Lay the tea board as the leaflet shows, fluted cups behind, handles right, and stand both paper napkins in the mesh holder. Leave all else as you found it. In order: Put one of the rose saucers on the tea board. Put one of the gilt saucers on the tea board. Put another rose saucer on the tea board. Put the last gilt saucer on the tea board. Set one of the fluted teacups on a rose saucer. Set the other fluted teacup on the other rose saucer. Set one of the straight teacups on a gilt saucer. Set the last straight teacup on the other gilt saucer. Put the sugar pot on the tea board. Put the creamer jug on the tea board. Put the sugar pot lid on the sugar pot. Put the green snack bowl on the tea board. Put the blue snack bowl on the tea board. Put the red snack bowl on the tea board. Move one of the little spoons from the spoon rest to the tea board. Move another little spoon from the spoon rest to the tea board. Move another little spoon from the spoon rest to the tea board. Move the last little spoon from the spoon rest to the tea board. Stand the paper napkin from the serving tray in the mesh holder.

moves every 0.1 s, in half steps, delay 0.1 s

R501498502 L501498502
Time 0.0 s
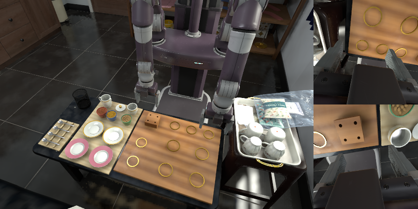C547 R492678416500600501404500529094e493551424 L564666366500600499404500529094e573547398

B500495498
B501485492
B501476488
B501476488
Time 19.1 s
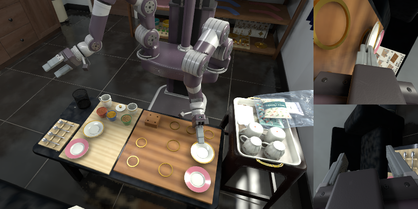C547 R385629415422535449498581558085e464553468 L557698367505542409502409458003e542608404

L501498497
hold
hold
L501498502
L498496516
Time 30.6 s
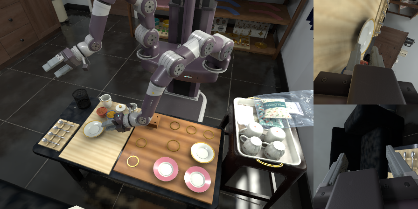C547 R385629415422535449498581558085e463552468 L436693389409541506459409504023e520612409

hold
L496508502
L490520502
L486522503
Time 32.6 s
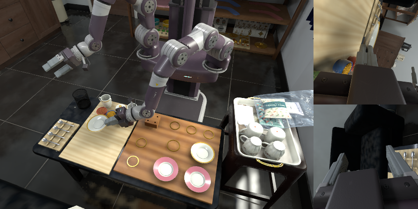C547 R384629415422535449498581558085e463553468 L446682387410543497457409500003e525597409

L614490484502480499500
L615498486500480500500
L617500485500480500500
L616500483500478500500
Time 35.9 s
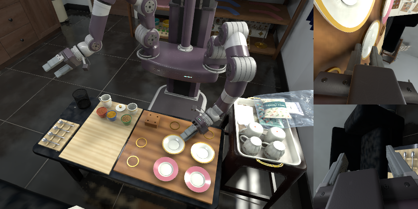C547 R385629415421535449498581558085e463553468 L536696375422542454463409479024e582605390

L515428509496486484500
L523428493495472472506
L527434487494464464500
L529446486492462460506
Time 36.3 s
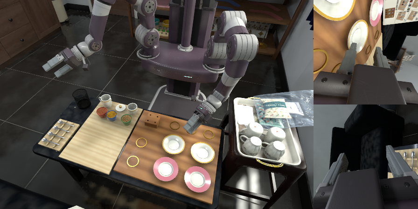C547 R385629415421534449498581558085e463553468 L540682375436552443453415476039e579587397

L531448487493462457500
L535442486496466454513
L546434479508482456500
L557430470521498457500
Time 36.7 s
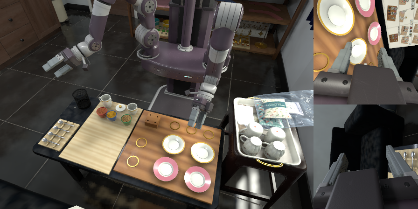C547 R384629415421535449498581558085e463553467 L548669371472566430434434464058e566562417

L573442455530504457500
L580460446534506460500
L584480440535506469500
L591492442534506473500
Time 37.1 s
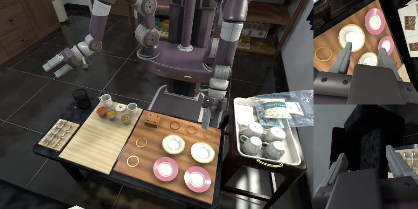C547 R385629416422534449498581558085e463553468 L564660361491585448417464456058e575550423

L601498450532504478500
L609500464533504485500
L615500479532504489500
L614500493532504489500
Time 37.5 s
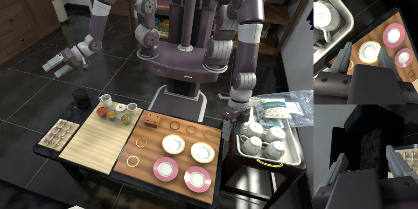C547 R385629415422535449498581558085e463553468 L582660353499595468413484454058e580552417

L605500503529500491500
L590500509523496493500
L568500509515494494500
L546500507507496497500
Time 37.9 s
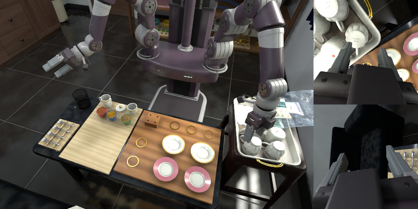C547 R385629415422535449498581558085e463553468 L604661353505599487412498452058e590556410

L524498505504498498500
hold
hold
hold
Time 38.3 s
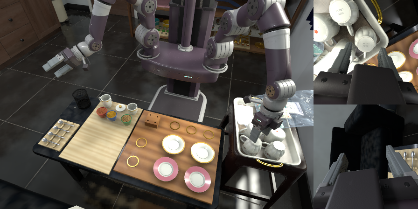C547 R385629415421535449498581558085e463553468 L607661353505599489413499451058e591556409

hold
L500512500
L501526497497498499500
L501530497
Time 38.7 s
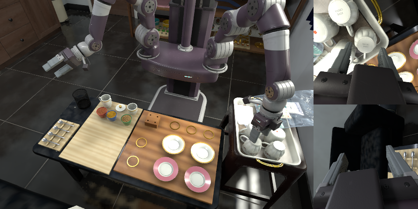C547 R385629415421535449498581558085e463553468 L607663353506599488413499450058e591558408

L500526500
L500522500
L500518500499500498472
L501510502
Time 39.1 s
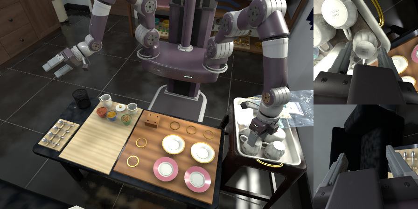C547 R385629415421535449498581558085e463553468 L607669352507599488413500450049e592560405

hold
hold
R504498498 L499498503
R519500488497494497500 L499482503
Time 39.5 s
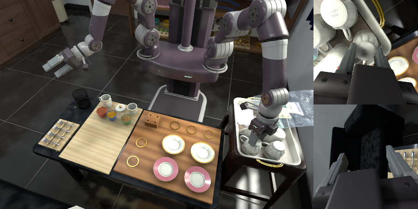C547 R385629415421535449498581558085e463553467 L607669353507599488413500450041e592561405

R540504475493488494500 L498460501
R567506458488478487500 L487440501500502504500
R587510443485468480500 L471432499499502507500
R598512434481460473500 L447436498496502512500
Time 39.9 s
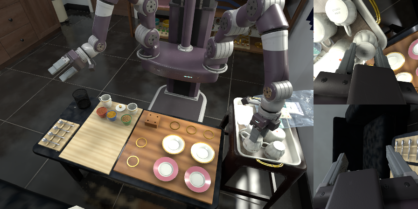C547 R398631406433536435497586551085e466552467 L604658353505599487413498451041e590555411

R602512433479454470500 L428446497494502517500
R601510435480452467500 L412458497491504525500
R601508440482450466500 L401468495489506531500
R597508446482450466500 L398478494486506536500
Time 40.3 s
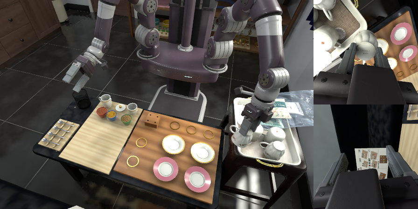C547 R418633392466537413503592538085e465552465 L586649352489598482413481454041e585551417

R595508446483448464500 L394482495485508538500
R594506449485448463500 L392484494484508541500
R591504452488448464500 L393484496484508541500
R591504454490448465500 L394484495484508541500
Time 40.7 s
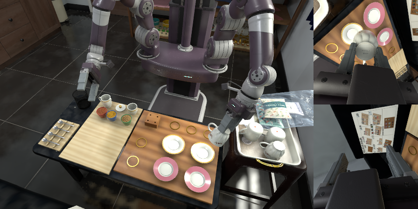C547 R438634381508530405515594531085e458557458 L563647351461588474420454462041e582550419

R590504457492448464500 L394482495484506541500
R593504458494448464500 L394482495484506541500
R595504457495448465500 L396482495484506539500
R596504455495448467500 L399482496485506536500
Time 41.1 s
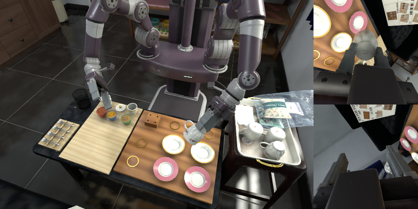C547 R455635372543521412525591534085e454563450 L544644351440573468433432470041e580552418

R600506453497448467500 L397482497486506534500
R601514452500448468500 L400484498487506531500
R600522453499452472500 L404484498487504527500
R589528458501462480500 L415486498491504521500
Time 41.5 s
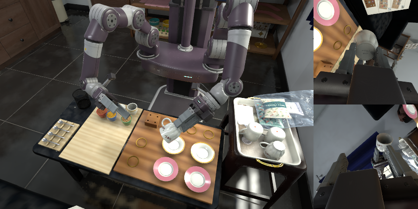C547 R475638361575506434531584544085e453576434 L522641350424555465449416479041e574557415

R576530463501474487500 L425486500493502516500
R553528472499488492500e515534474 L444490501e474506489
R536522481498496496500 L462492502
R518512491 L481496501
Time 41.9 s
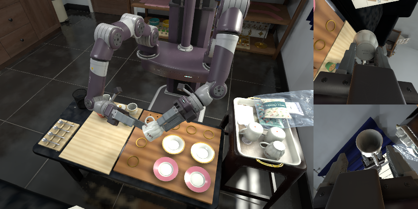C547 R490644353585499448531581549085e458590421 L507639350419547464456412483041e567559413

hold
hold
R500498500
R504500498
R514502492503502501500
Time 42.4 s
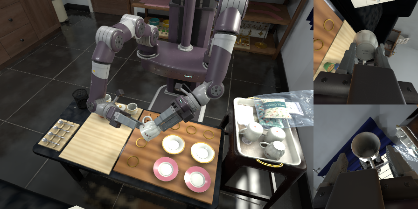C547 R491645352585499448531581549085e458591420 L506639350419547464457412483041e567559413

R524502484505502502500
R531500481
R529500482
R526500485
